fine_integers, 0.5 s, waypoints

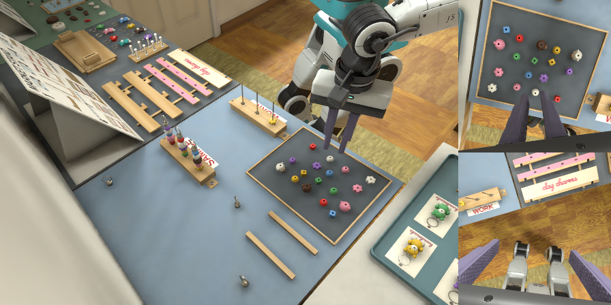R 366 68 262, 0 0 -100, 0 -100 0, 128. L 342 497 67, 0 -1 -100, 73 -69 0, 21. Base. Camera 649 843 565, -13 -63 -77, -95 30 -8
36646,6849,26172,-31404,11,-15,12800,34198,49694,6717,28799,12450,-58,2135,0,0,0

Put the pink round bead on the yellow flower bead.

36687,6848,26190,-31417,10,-11,12800,32249,53463,4717,28839,12399,-34,2135,26,8,0
